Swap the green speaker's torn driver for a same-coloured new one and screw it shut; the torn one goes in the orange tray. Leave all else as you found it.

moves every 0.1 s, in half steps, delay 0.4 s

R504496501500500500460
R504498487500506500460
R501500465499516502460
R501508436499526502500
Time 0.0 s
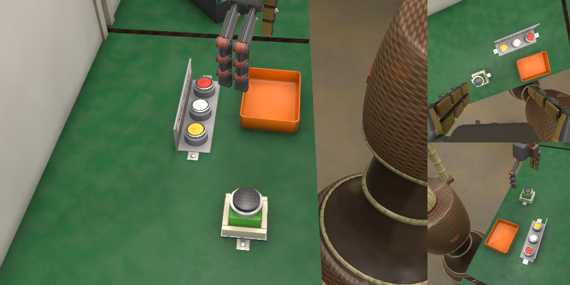C550 R515615390501600500542499591132e594485424

R502522411499534502500
R502544401498538501500
R502566409498540501460
R503584428498540499460
R502598447498540501465
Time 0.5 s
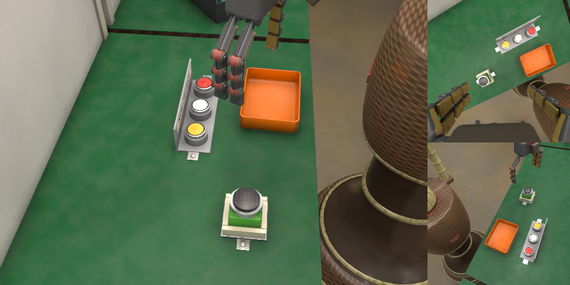C550 R514616381500600501554499584130e592486421

R501606465498540501500
R503608480498540501500
R503592490498536501500
R503566497498530501500
R502536501498518501500
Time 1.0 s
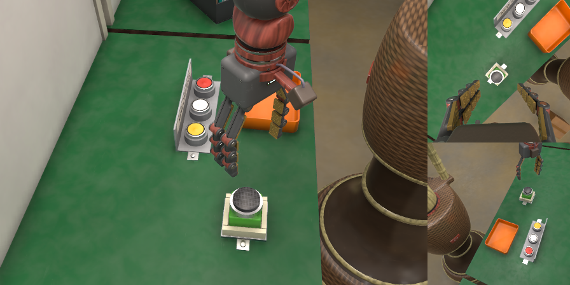C550 R514637361500600501580499560088e581496406

R503512503498508501500
hold
hold
hold
hold
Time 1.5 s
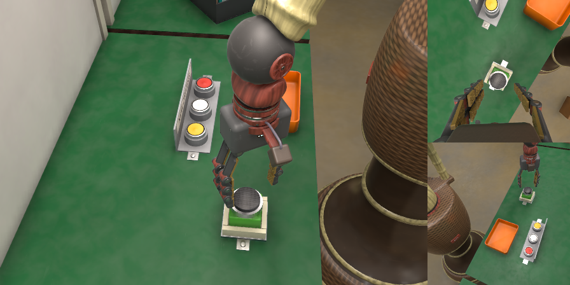C550 R514655359501600500593499538076e572507399

hold
R504494501
hold
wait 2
R501514504500510500500
R498530506500520500500
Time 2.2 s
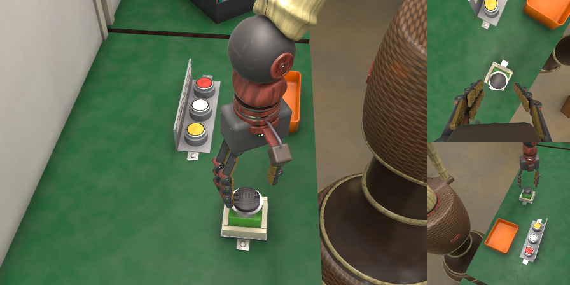C550 R514655359500600500593500537076e573507399

R498544506500526500500
R499544502499526502500
R503538503500526500500
R504522501499524502500
R504508501499516502500
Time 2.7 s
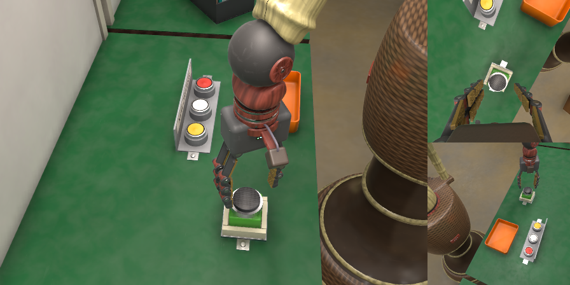C550 R514658359501600500595499531076e571509399

R504500501
hold
hold
R502496501500500500472
hold
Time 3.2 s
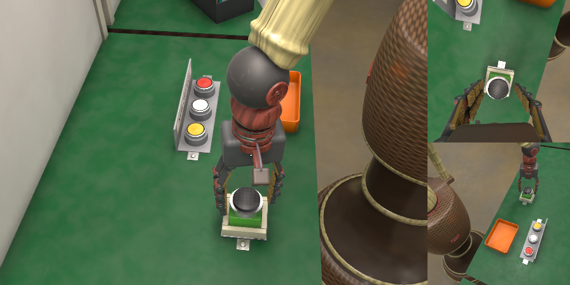C550 R514667360500600500599500511076e568514396

R502496501
hold
hold
hold
hold
hold
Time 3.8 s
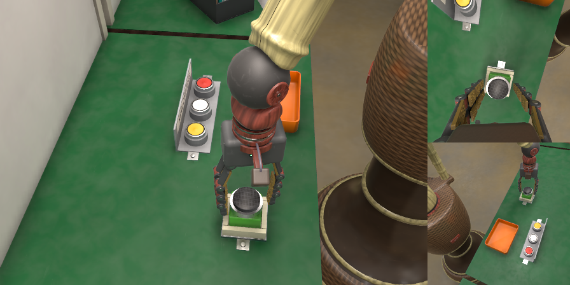C550 R514667360500600500599500510074e567514396

hold
hold
R504496501500492500500
R504496501500454500500
R504496501500412500500
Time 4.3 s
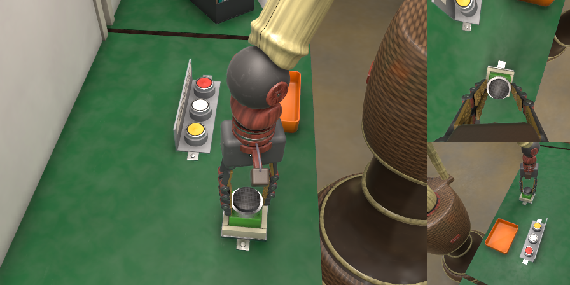C550 R514667360500600500599500510057e567514396

R504496501500388500500
R504496501502384501500
R504496501502384501500
R502496501502386501500
R502496501502386501500
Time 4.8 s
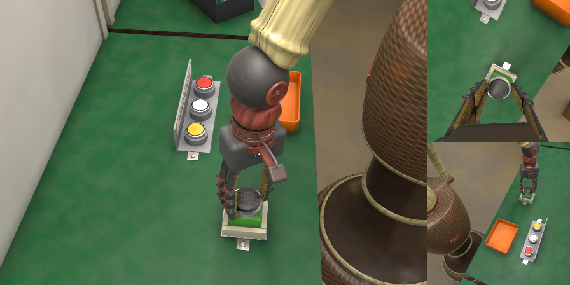C550 R514667360500600500588500548057e568514396

R502496501502384501500
R502496501502384501500
R502496501502384501500
R501498502502386501500
R501496502501386502500
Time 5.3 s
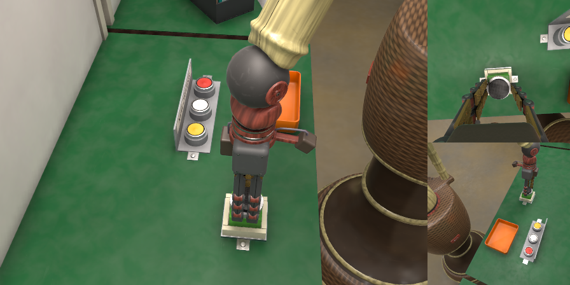C550 R514667360500600500504500600057e568514397

R501496502501386502500
R502496501501384502500
R502498501501384502500
R502498501499386502500
R502498501499386502500
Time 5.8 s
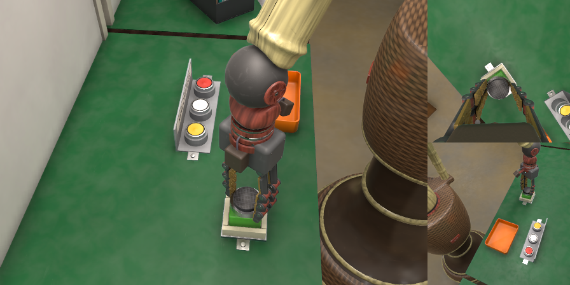C550 R514667360500600500417500555057e567514397

R502498501499386502500
R502496501499384502500
R502496501499384502500
R502496501499386502500
R502496501499386502500
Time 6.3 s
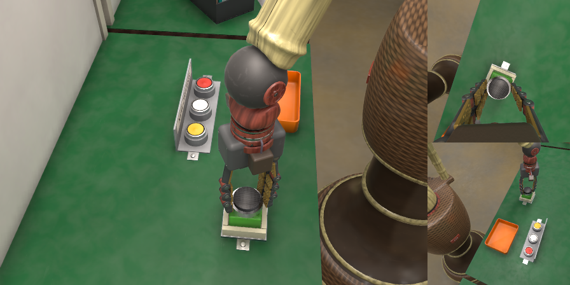C550 R514667360501600500410501457057e567514396

R502496501499386502500
R502496501499392502500
R502496501498430501500
R502496501498472501500
hold
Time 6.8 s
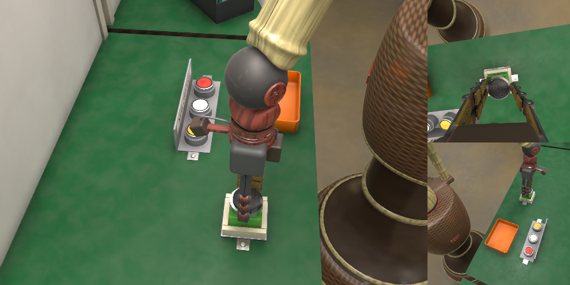C550 R514667360501600501489501401057e567514396

hold
R502498501500500500510
hold
hold
hold
hold
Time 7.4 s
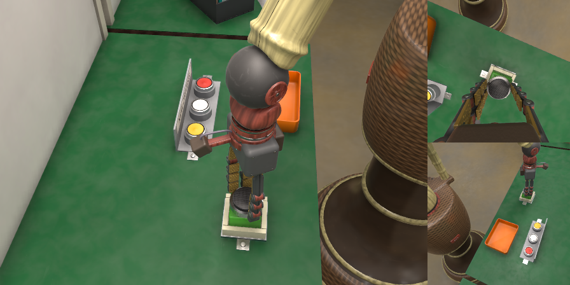C550 R514667360500600500530500405057e568514397

hold
hold
hold
R504496501498524499500
R504496501498568499500
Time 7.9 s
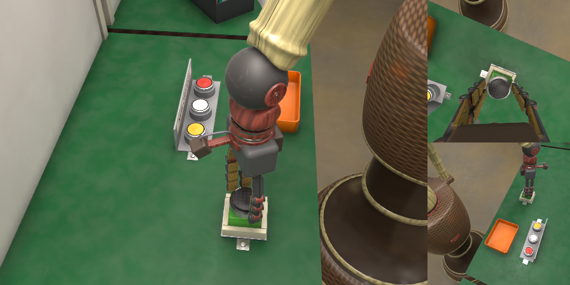C550 R513667359500600501530501405064e568515396

R502496501500602500500
R502496501500614500500
R502496501500614500500
R504496501500614500500
R502496501500614500500
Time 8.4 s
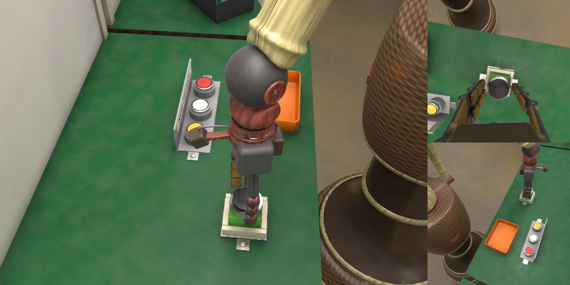C550 R514667360501600500500500400067e568514397

R502496501499614502500
R502496501499614502500
R504498501498616499500
R501496502498616499500
R501496502498614499500
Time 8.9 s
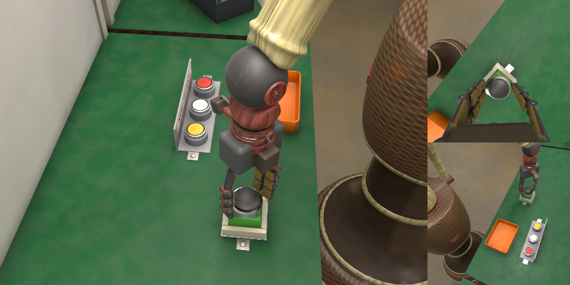C550 R514667359500600500415500447067e568514397

R502496501500614500500
R504496501500614500500
R502496501500614500500
R502496501498614499500
R502496501498614499500
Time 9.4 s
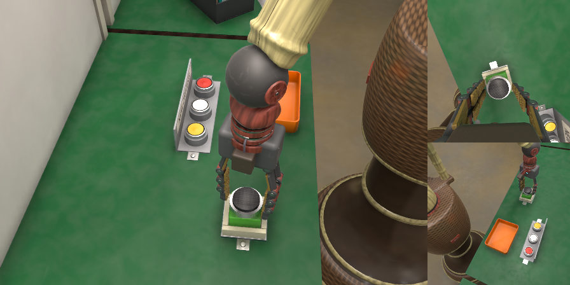C550 R514667360500600500411500545067e568514397

R502496501498614499500
R504496501500614500500
R504496501500616500500
R502496501500616500500
R502496501498614499500
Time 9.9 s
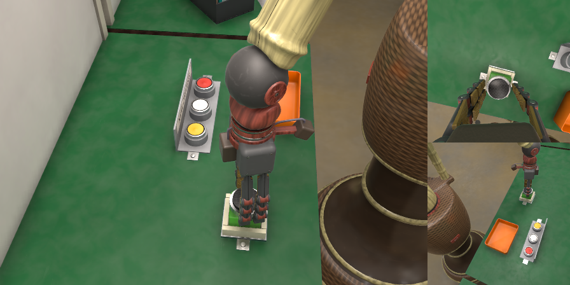C550 R514667360500600500492500600067e568515397

R502496501498614499500
R504496501500614500500
R504496501500590500500
R504496501499546502500
R502496501
